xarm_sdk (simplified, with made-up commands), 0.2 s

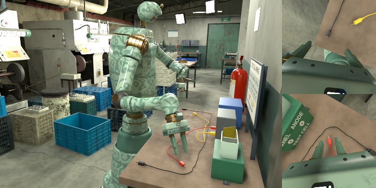R 314 -595 66, 28 -41 -87, -83 -56 0, 36. L 321 177 97, 0 0 -100, 0 -100 0, 110. Base. Camera 284 -1446 510, -16 96 -23, 99 16 0
right.set_servo_cartesian([313.9, -595.2, 66.1, 179.9, -29.7, -55.6])
right.set_gripper_position(279)
left.set_servo_cartesian([321.1, 177.4, 97.1, -180.0, 0.0, 0.0])
left.set_gripper_position(850)
base.move(0.0, 0.0, 0.0)

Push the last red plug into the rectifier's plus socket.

right.set_servo_cartesian([315.2, -594.7, 52.5, 180.0, -29.9, -55.9])
left.set_servo_cartesian([321.2, 177.5, 97.0, -180.0, 0.0, 0.0])
